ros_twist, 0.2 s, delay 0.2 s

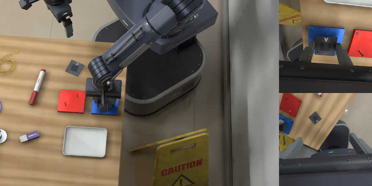R 438 82 245, 0 0 -100, 0 -100 0, 110. L 424 314 45, 0 0 -100, 80 -59 0, 50. Camera 696 845 1491, -24 -31 -92, -83 55 4

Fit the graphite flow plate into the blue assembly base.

right_twist: {linear: {x: 0.000, y: 0.000, z: 0.000}, angular: {x: 0.00, y: 0.00, z: 0.00}}
right_gripper: {position: 0.110}
left_twist: {linear: {x: 0.000, y: 0.000, z: -0.036}, angular: {x: 0.00, y: 0.00, z: 0.00}}
left_gripper: {position: 0.046}
